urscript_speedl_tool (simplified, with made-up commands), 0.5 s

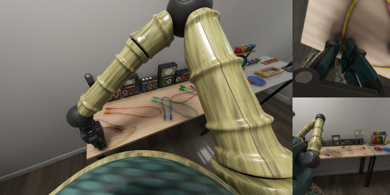R -238 543 187, 5 99 -10, 85 1 52, 13. Base. Head 5 46. Camera 1410, 0 72 70, 100 0 0

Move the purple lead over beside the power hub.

speedl(in_tool([-0.002, -0.001, -0.044, 0.00, 0.00, 0.00]), a=5)
rq_move(210)
set_base([0.000, 0.000, 0.000])
set_head([0.00, 0.00])
